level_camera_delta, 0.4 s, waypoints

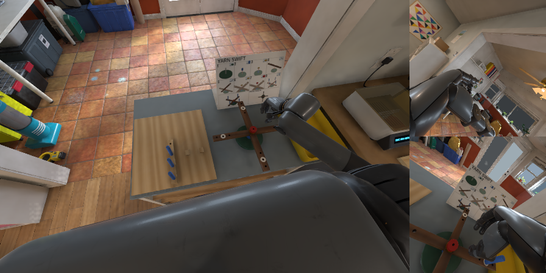R 281 550 407, -1 100 3, -4 -3 100, 35, tips 16 21 124, 26 72 125, 6 72 125, -13 40 67. L -537 5 204, -10 -1 100, 97 24 10, 96, tips 17 13 122, 29 -106 123, 6 -107 125, -18 -107 121. Base. Head -13 62. Camera 777, 0 88 48, 100 0 0

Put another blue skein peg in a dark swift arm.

R350499464499485500501t500500500i500500500m500500500r500500500 L500500501 B500500500
